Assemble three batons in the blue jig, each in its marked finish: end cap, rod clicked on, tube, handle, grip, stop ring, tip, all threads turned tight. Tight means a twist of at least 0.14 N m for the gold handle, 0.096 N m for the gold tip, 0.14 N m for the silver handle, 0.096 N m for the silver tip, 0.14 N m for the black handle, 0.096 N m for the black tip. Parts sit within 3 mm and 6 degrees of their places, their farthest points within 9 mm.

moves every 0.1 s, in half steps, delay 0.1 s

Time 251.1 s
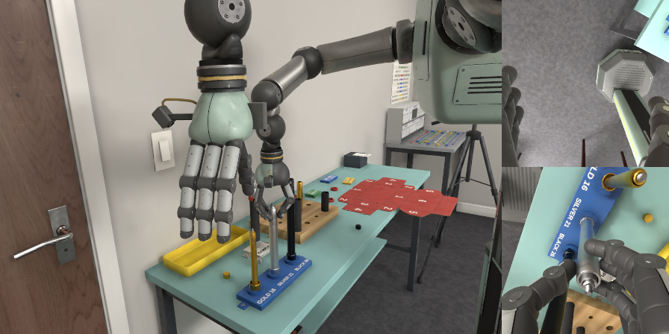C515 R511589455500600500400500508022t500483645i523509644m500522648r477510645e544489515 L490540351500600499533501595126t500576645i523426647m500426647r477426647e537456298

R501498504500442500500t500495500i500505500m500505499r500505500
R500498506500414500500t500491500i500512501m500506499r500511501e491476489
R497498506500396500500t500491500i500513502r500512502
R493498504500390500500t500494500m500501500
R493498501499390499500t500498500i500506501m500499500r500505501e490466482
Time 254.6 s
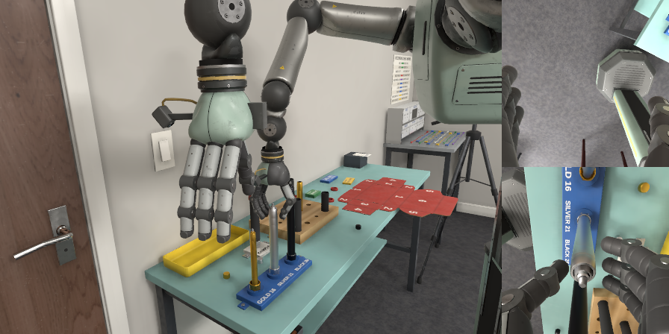C515 R511589457500600501413500550034t500474645i523524647m500525646r477525647e540458497 L490540351500600499533501595126t500576645i523426647m500426647r477426647e537456298

R506496500500502500500t500506500i500495500m500496500r500495500
Rm500496500r500495500
R503498503500500500500t500506500i500495500m500496500r500495500
Rt500506500i500495500m500496500r500495500
R503500500t500506500i500495500m500496500r500495500
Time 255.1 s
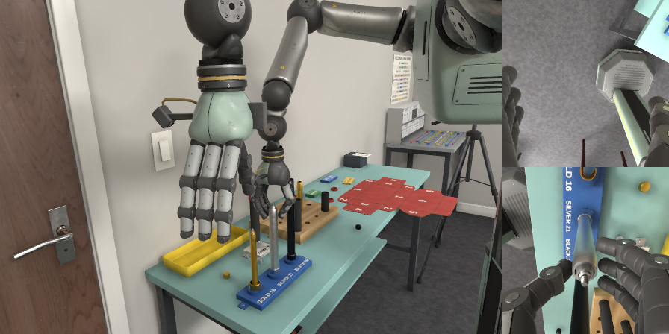C515 R511589457500600501414500551021t500481645i523518647m500519646r477518647e540458497 L490540351500600499533501595126t500576645i523426647m500426647r477426647e537456298

Rt500506500i500495500m500496500r500495500
R503498500500502500500t500501500i500495500m500496500r500495500
R503498500500520500500i500495500m500501500r500495500
R504498499499542501500i500499500m500501500r500494500
R506500497499572501500i500501500r500494500e500534528
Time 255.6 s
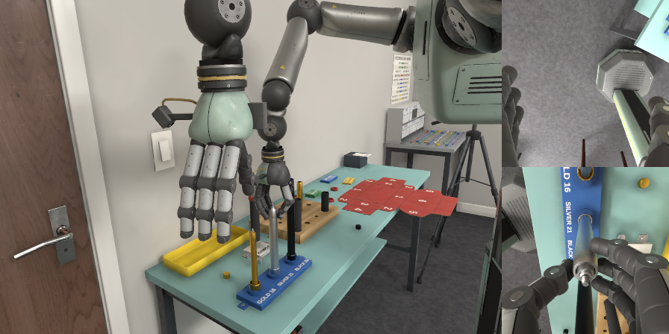C515 R511589456500600500423500563018t500483646i523513647m500518647r477511647e540459499 L490540351500600499533501595126t500576645i523426647m500426647r477426647e537456298

R506500497500594500500r500494500e502548538
R506498497501604501500t500503499i500498500m500499500r500499500
R504498496501606501500t500515494i500491497m500492498r500495497
R501498493501606501500t500527487i500485494m500485495r500489494
R500500494501608501500t500533480i500481491m500480492r500484491
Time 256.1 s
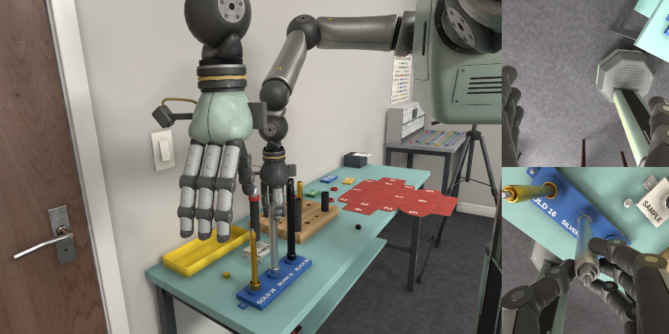C515 R512589455500600501507499600014t500487644i523512647m500518647r477503644e540470507 L490540351500600499533501595126t500576645i523426647m500426647r477426647e537457298

R500498494500608503500t500530481m500479491r500488493
R499498496499608501500t500529482i500479490m500477491r500493497
R497498497499606501500t500528483r500498500
R497498497501606501500i500478490
R496498499501608501500
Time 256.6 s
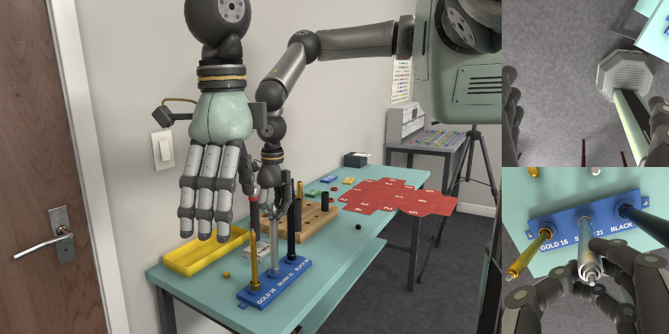C515 R511589454500600501588499547012t500489643i523512647m500519647r477491639e541480510 L490540351500600499533501595126t500576645i523426647m500426647r477426647e537457298

R496498499500606503500e503514503
R496498501500606503500
R496498504499602501500
R499496504499582501500
R499498504500560503500
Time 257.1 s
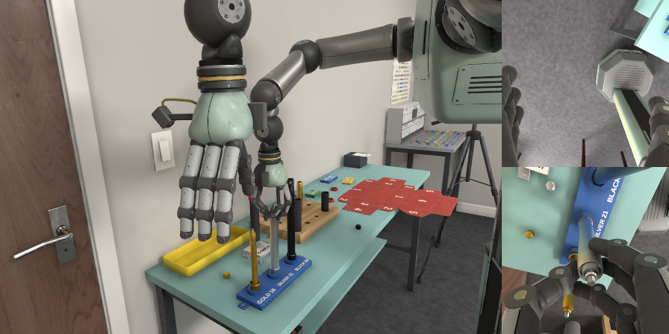C515 R509589454501600500590499457012t500489643i523512647m500519647r477491639e542486512 L490540351500600499533501595126t500576645i523426647m500426647r477426647e537456298

R500498503501548501500
R500498503501546501500e499504496
R500496503500546503500t500527484i500478489m500476490
R501496504500546503500e500502500
R501498504499546501500e497494497
